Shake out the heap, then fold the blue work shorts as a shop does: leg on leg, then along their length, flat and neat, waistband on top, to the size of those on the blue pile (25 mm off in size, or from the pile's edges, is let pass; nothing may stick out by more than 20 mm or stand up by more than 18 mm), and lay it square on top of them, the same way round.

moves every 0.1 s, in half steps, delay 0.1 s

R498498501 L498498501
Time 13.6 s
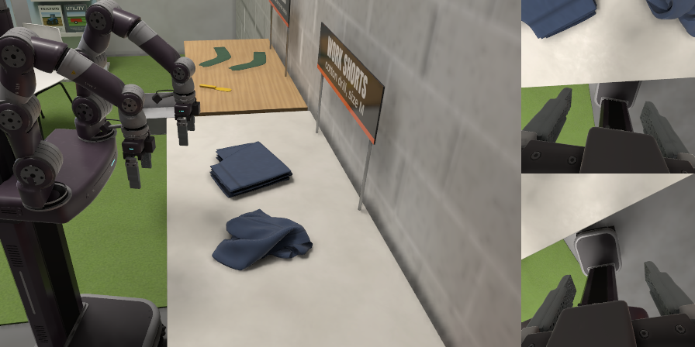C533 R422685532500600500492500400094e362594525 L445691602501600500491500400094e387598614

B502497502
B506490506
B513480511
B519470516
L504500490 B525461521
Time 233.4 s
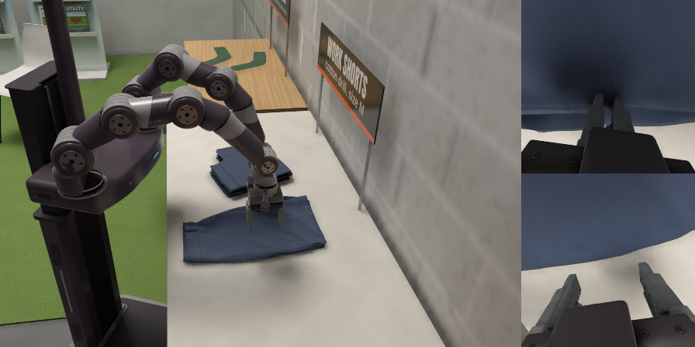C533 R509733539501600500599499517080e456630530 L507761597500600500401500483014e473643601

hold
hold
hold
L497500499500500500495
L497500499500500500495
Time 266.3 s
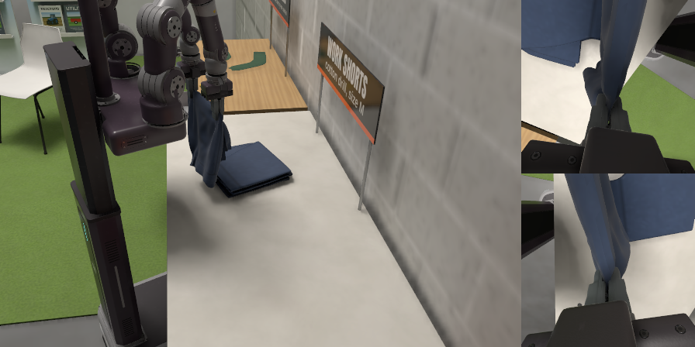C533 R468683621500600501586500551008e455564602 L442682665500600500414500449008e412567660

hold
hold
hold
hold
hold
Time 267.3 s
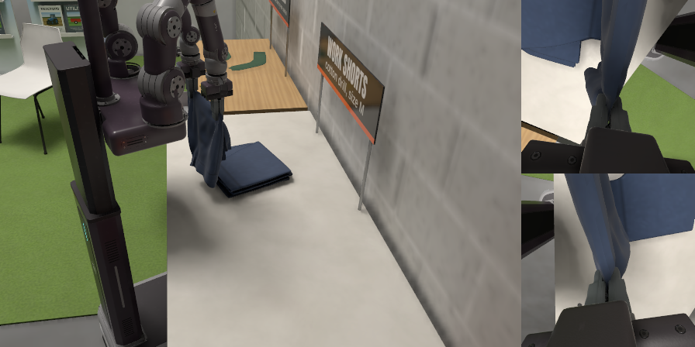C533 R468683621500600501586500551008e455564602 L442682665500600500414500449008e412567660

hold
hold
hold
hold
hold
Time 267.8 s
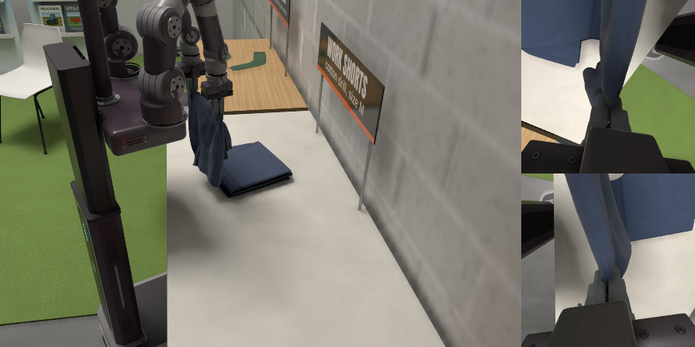C533 R468683621500600501586500551008e455564602 L442682665500600500414500449008e412567660

hold
hold
hold
hold
hold
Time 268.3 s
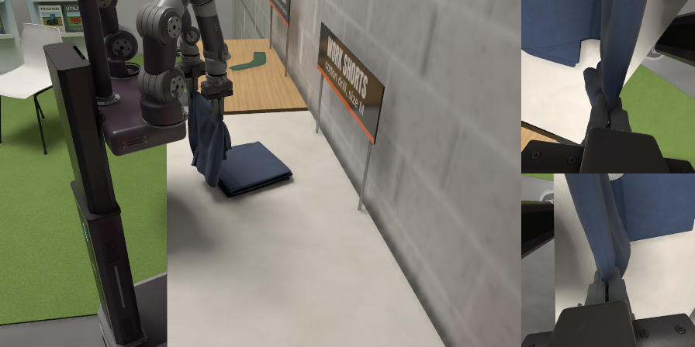C533 R468683621500600501586500551008e455564602 L442682665500600500414500449008e412567660

hold
hold
hold
hold
hold
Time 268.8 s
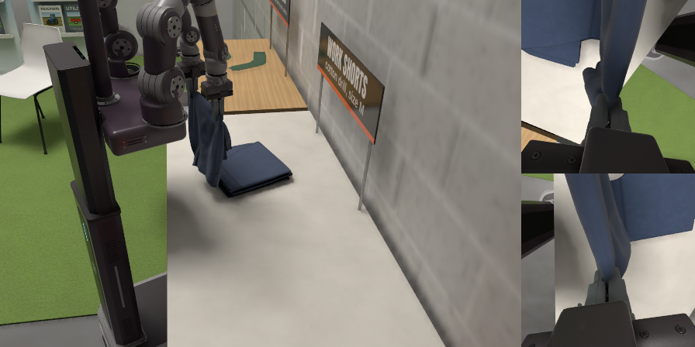C533 R468683621500600501586500551008e455564602 L442682665500600500414500449008e412567660

hold
hold
hold
hold
L502504506
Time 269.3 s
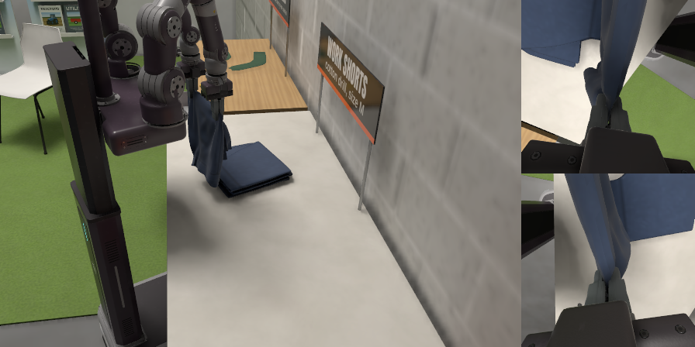C533 R468683621500600501586500551008e455564602 L442682665500600500414500449008e412567660

R502508506 L502510506
R501516504 L500516506e494494481
R501524504 L502524506e507494484
R501528504498502501500e498492479 L502528506500502500500e517494484
R502532506e502510488 L502532506e519496484
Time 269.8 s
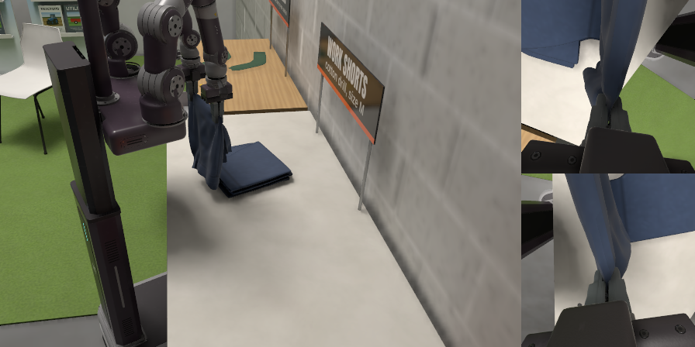C533 R468686621500600500586500551008e456565604 L442686665500600500414500449008e415568661

R502534506e506510493 L502534506e519500484
R502534506e507508495 L501534508e517504483
R502532506e509508494 L501534508e513506480
R502530506e509506494 L503532507500502500500
R507530506 L508530510500506500500
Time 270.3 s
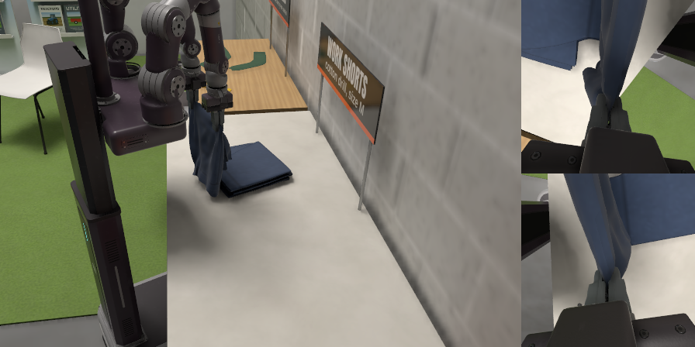C533 R468694621500600500587500550008e459571609 L442695666500600500414500448008e424572664

R510530509 L511530511
R515530511 L514528514
R518530512 L517528515
R519528514 L519528514
R520528513 L520528513
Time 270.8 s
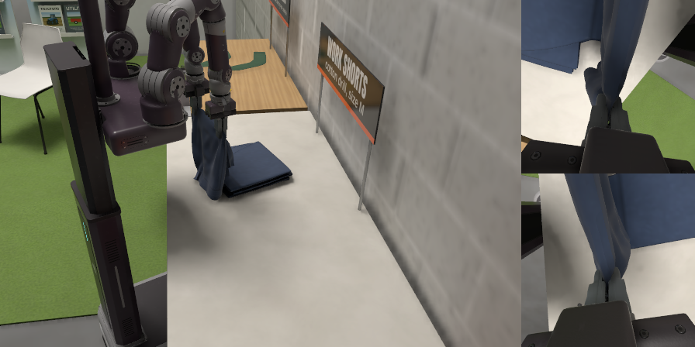C533 R470702623499600500586501550008e463578614 L445702667499600500414500448008e430579667

R520528513 L521526515
R521526515 L521524515499506498500
R521524515 L522522517
R524522516 L522522517
R525522518 L525522518498504501500
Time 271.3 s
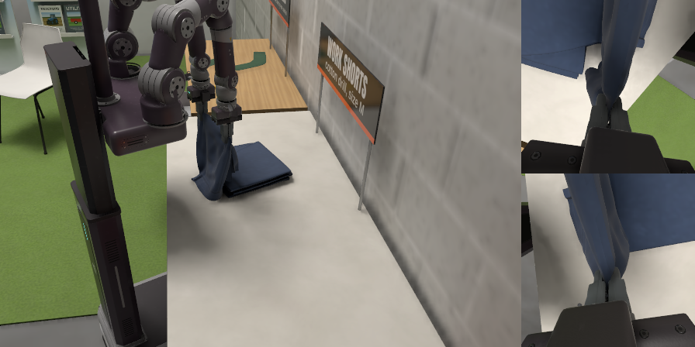C533 R476708626499600500587501550008e468584617 L450708670500600500414500448008e435585669

R526522517 L527522519
R526522517 L527520519500502500500
R527520519 L525520518
R527520519 L525520518
R530520520 L530520520
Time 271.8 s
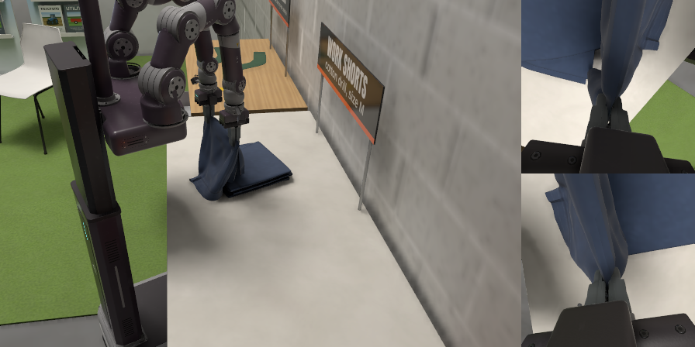C533 R482713629499600500587501550008e472589620 L456713673500600499414499450008e439590672

R532520522 L532520522
R535520523 L533520523
R535522523 L535520523
R535520523 L535518523
R535520523 L535518523
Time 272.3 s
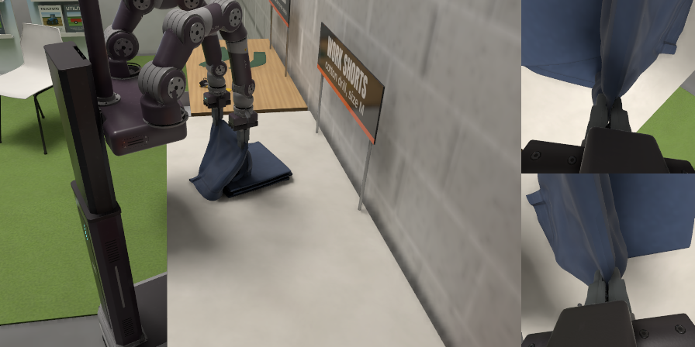C533 R490717634499600500586501550008e477595621 L464717678500600499414499450008e444596675

R532518522 L532518522
R530516520 L529516519
R526512516 L521512515
R518510512 L518508512
R512506508 L512506508
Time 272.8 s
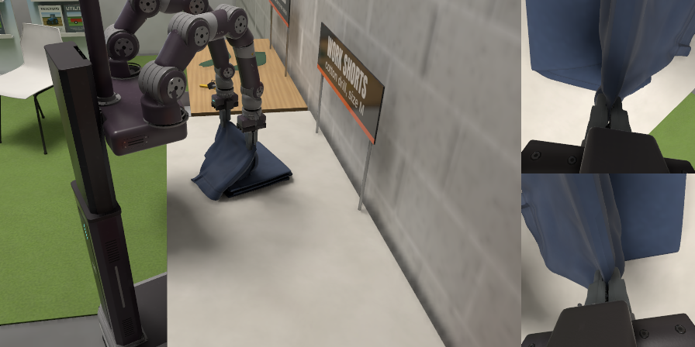C533 R497721638499600500586501550008e481600622 L471721682500600499413499450008e447601676

hold
R504504505
hold
hold
hold
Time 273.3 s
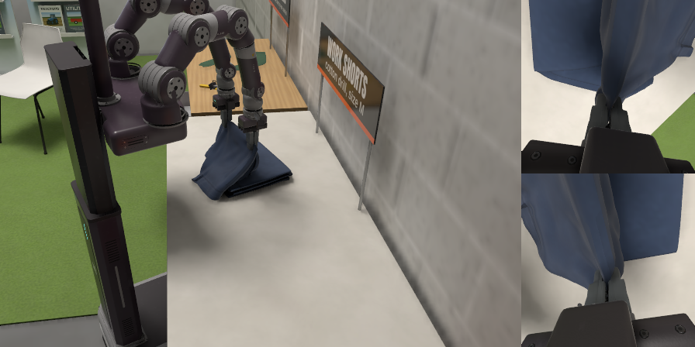C533 R497721638500600500587500550008e481601622 L472721682500600500413500450008e447602677

R507508508 L507508508
R513514512 L513514510
R520518513 L518518512
R524522516498500501500 L522520517498500501500
R526526517 L525522518499500503500
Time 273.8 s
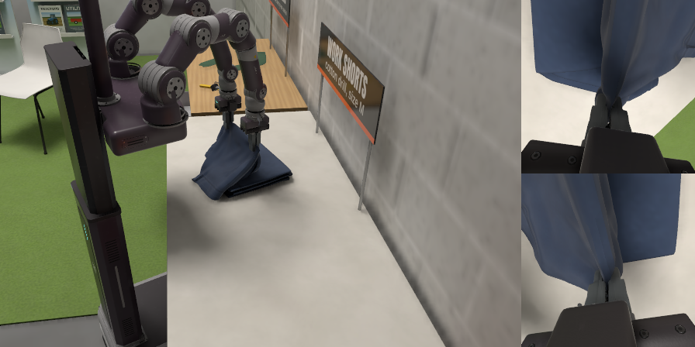C533 R500723639499600500587501550008e483604623 L474724683500600499413499450008e449605677

R527528519498500501500 L526526517
R529528519 L528526517
R529528519499500503500 L526526517501500502500
R529526519 L526524517499500503500
R526526517 L524524516
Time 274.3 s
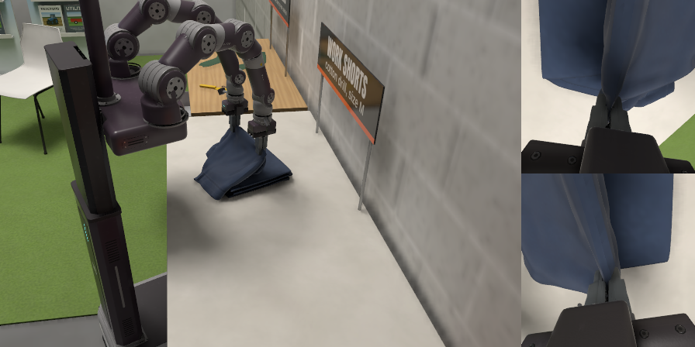C533 R506729643497600498587503550008e486612624 L480729687498600499413497450008e452613679

R524524516500500500500 L524524516
R523524514498500501500 L523522514501500502500
R526524516 L523522514499500503500
R526526517499500503500 L524524516
R526526517 L526524516499500503500
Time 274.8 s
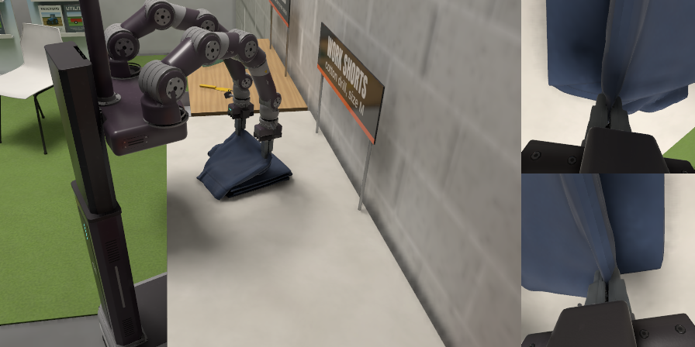C533 R511735646496600497587505550008e489620625 L485735690496600497414495450008e454621681

R526526516499500503500 L526524516
R525524514 L523524514501500502500
R523522514498500501500 L520522513499500503500
R521520515498500501500 L520518513
R520520513 L520518511
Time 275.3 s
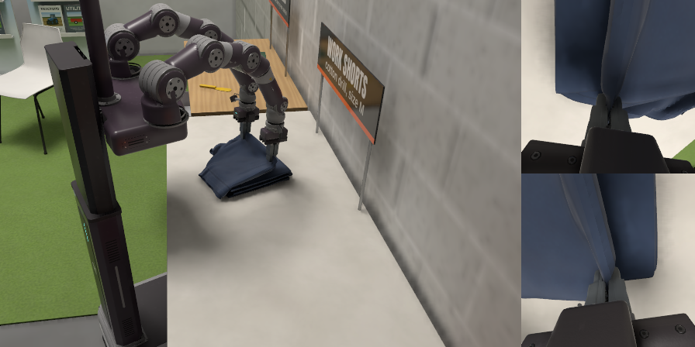C533 R516740649494600496586507550008e491629625 L490740693493600496414492450008e456629682

R518518512 L517516510
R514514509500500500500 L514512509500500500500
R512508508
hold
hold
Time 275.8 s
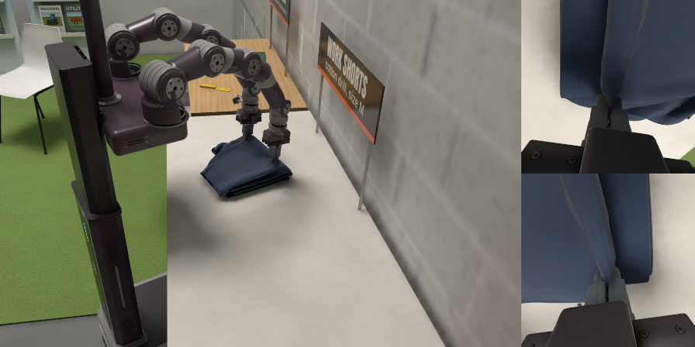C533 R518742650493600496587508550008e492634625 L492742694493600495414492450008e457634683

hold
hold
hold
hold
R509506507498498501500 L509504507501498502500
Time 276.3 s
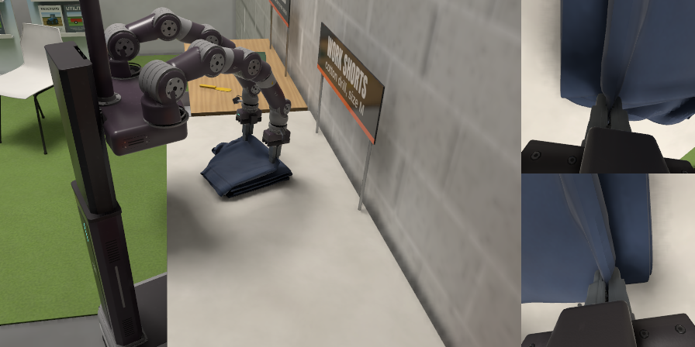C533 R518742650493600496587508549008e492634625 L492742694493600495414492450008e457634683

R512506508 L512504508
R515508511499500503500 L515506511499500503500
R519508514499500503500 L515506511
R520508513 L520506513499500503500
R521508515499500503500 L520506513
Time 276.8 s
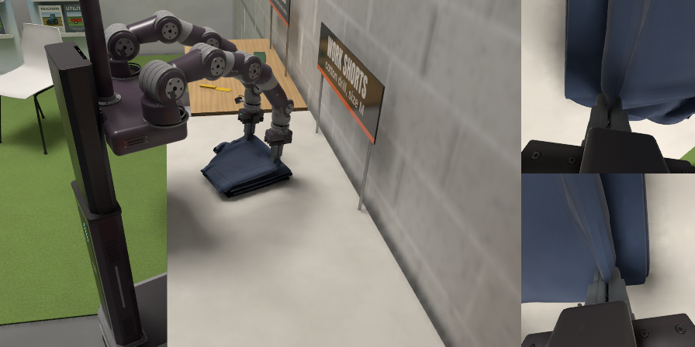C533 R520743651491599495586510550008e492637625 L494743695491599495414490450008e457637683

R521510515499500503500 L521506515500500504500
R524510516497500503500 L523508514
R524510516 L523510514499500503500
R524510516499500503500 L523508514499500503500
R522510517 L520506513499498503500
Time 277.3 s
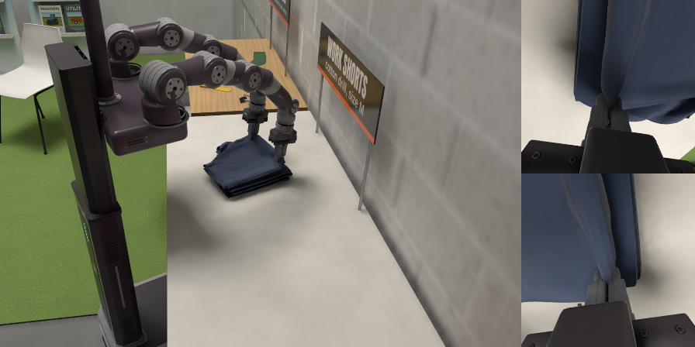C533 R523743654489599493586513550008e493644624 L497744698488599493414487450008e457644684

R519510514 L520506511
R518510512 L518508512501500502500
R516508513 L515508511
Re512470491 Le519466488
R513508510 L512506508500500500500
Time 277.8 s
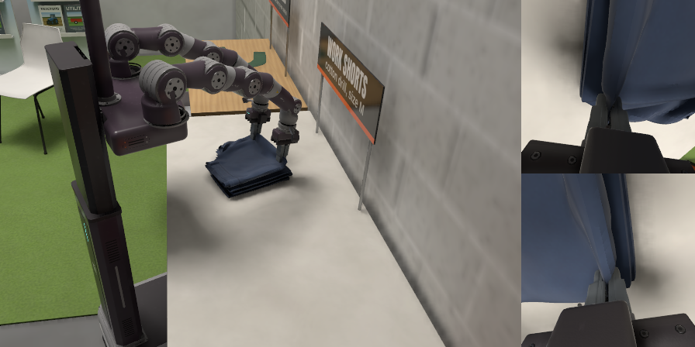C533 R525744655488599494586514550008e492650623 L500744699487599493415485450008e457650684

hold
L511504506
hold
hold
R513510510 L511508506
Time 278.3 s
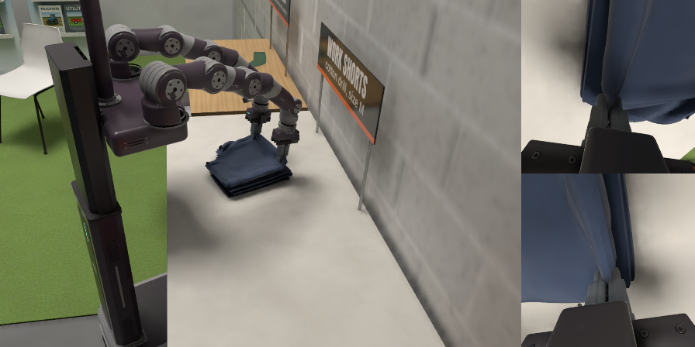C533 R525744655488599494586514550008e492650623 L500744699487599493415485450008e458649684

R513514510 L512510508502500499500
R513516510499498498500 L512512508
R512514508 L512512508501500497500
R515514511 L512510508501500497500
R515512511499500498510 L512508508503500497505
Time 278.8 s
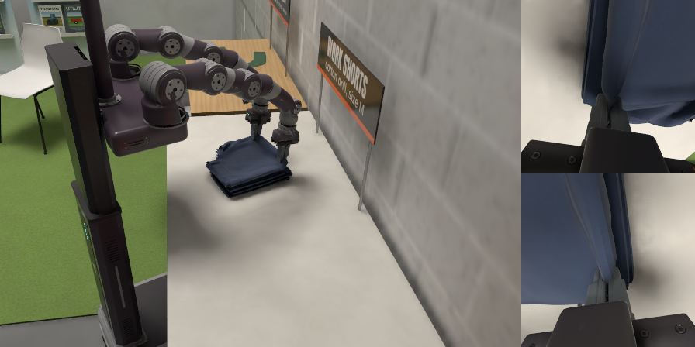C533 R526745655489599494586512550008e492651623 L500745699488599493414487450008e458650684

R514510509500500500500 L514508507
R518510512501500497500 L516506509503500497504
R519510516501500497497 L519506510
R521510520501500497508 L520506511503500497509
R523510519503500497500 L520508511503500497500
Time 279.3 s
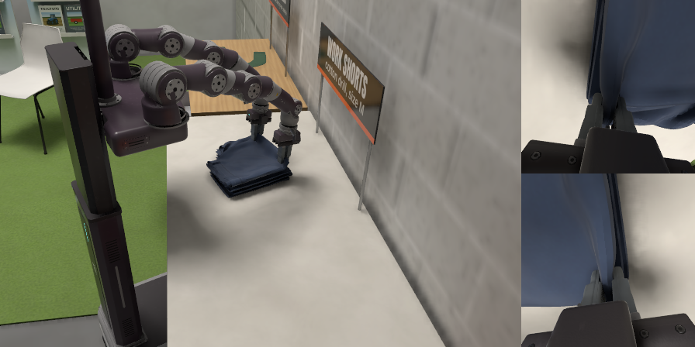C533 R527746656491599495586510550016e492653623 L502745700491599495414490450026e458649684

R522508517501500497519 L520506513503500497508
R523510519502500495500 L520508513503500497500
R521510520500500496509 L520508513502500495509
R522510522502500495500 L520508511
R521510520503500497508 L517508510501500497509
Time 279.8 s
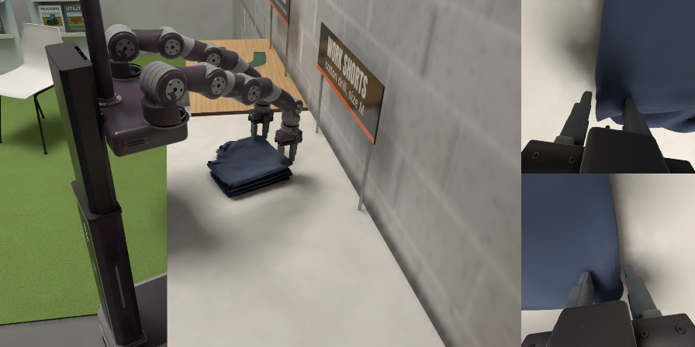C533 R530745657495600497586506550044e492655622 L505745702495600498414494450043e458651684

R520512518 L515508511
hold
hold
hold
R513504516499500498503 L509502507501500497500
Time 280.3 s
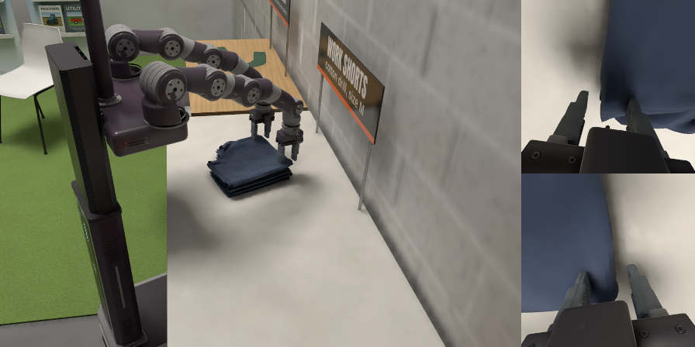C533 R531746658496600498586504550052e492656622 L506745702496600498414495450052e457652684

R511496517501500497506 L509496505502500495505
R510490513502500495500 L507490506502500495500
R506486510502500495500 L504486505504500494503
R504480509502500495500 L501482504504500494500
R501478508502500495511 L499478503502500495508
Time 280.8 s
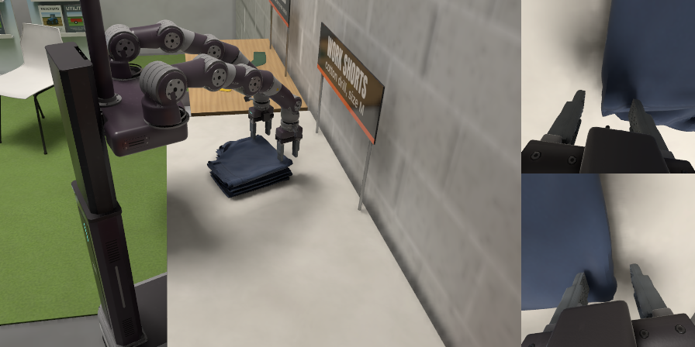C533 R532742659500600500586500550058e492648624 L506742703501600501413501450060e458644684

R500476506 L496476501
R497472503500500500508 L493472499499500498509
R492468501500500500500 L490468497
R488464498500500500509 L488466496500500500508
R488464496 L487466494
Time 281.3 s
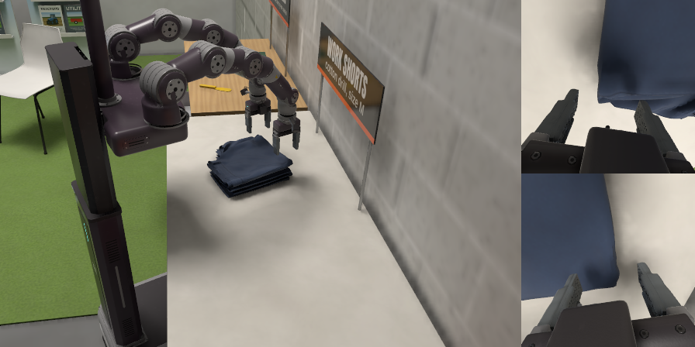C533 R529733658503600501587497550086e492633625 L503733701504600502414504450085e458630684

R488468496498500501508 L489468494500500500509
R490476497 L490474497
R494484500 L494484500
R500492504500500500500 L499492503
hold
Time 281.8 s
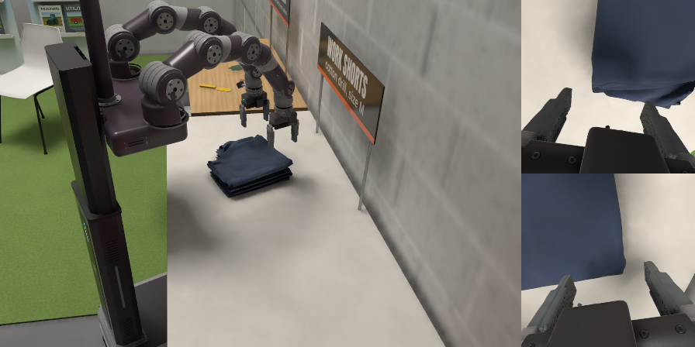C533 R526725656503600501587497550094e491622625 L500725699505600502414505450094e457619683

hold
hold
hold
hold
R504506509 L505506507
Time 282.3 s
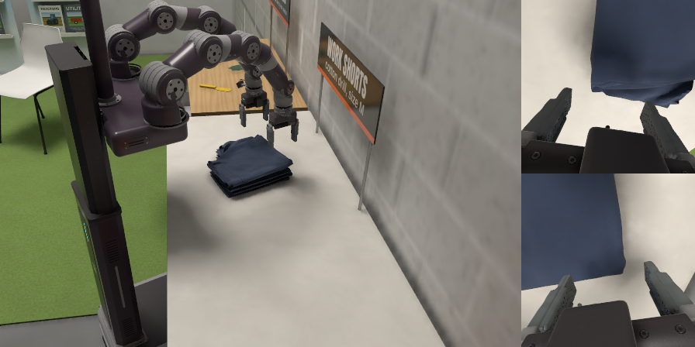C533 R526725656503600501587497550094e491621625 L500725699504600502414505450094e457618683

R505508513 L506508510
R507508517 L507510512
L506508510
hold
R505504507
